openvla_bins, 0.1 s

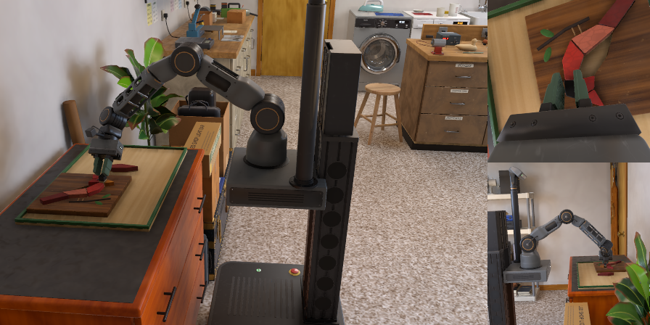R -467 28 1572, -11 93 -34, -99 -7 13, 18. Base. Camera 755, 1 -91 -41

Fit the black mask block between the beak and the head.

128 129 129 128 128 128 40 128 128 128
